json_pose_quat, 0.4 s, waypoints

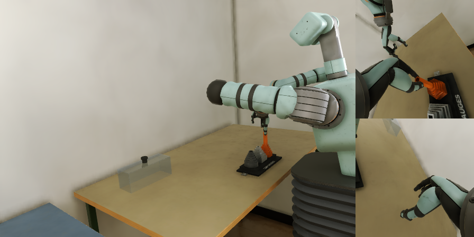R 499 -291 148, 0 0 -100, 89 46 0, 41, tips 13 3 104, 13 75 105, 5 37 62. L 398 -132 139, 0 -2 -100, -49 87 -2, 4, tips 13 -27 105, 13 -51 106, 6 -37 53. Base. Camera -160 1089 507, 66 -73 -20, -75 -66 -8
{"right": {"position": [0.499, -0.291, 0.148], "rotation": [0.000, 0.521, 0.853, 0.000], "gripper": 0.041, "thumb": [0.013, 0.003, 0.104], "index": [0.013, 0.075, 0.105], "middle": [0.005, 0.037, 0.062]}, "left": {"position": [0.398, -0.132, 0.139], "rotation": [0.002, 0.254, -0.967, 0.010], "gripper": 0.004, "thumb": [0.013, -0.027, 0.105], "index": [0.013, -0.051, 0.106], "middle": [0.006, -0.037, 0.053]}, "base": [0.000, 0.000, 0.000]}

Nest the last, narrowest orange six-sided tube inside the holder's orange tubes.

{"right": {"position": [0.499, -0.290, 0.148], "gripper": 0.040, "thumb": [0.012, 0.002, 0.105]}, "left": {"position": [0.400, -0.132, 0.097], "gripper": 0.000, "thumb": [0.014, -0.037, 0.102], "index": [0.014, -0.041, 0.103]}, "base": [0.001, 0.001, 0.000]}
